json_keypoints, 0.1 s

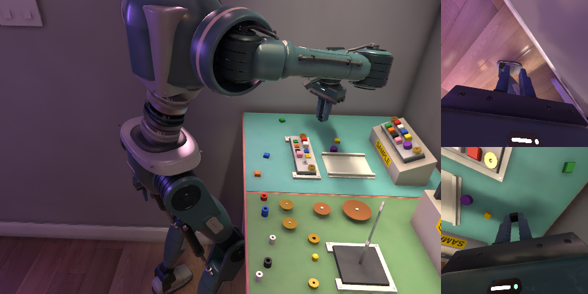R 504 -111 869, 1 0 -100, -2 100 0, 16. L -7 320 403, -3 -1 -100, 100 1 -3, 21. Base. Camera -357 -784 1454, 45 69 -57, 84 -54 1
{"right": {"points": [503.6, -111.3, 988.6, 504.6, -129.4, 868.6, 504.1, -93.1, 868.6]}, "left": {"points": [-4.2, 321.3, 523.4, 13.1, 319.8, 402.9, -27.5, 319.5, 404.0]}, "base": [0.0, 0.0, 0.000]}

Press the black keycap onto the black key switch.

{"right": {"points": [472.7, -122.9, 988.6, 476.1, -138.3, 868.6, 470.7, -107.3, 868.6]}, "left": {"points": [-4.1, 321.2, 523.5, 13.2, 319.7, 403.1, -27.4, 319.4, 404.1]}, "base": [0.1, -0.1, 0.000]}
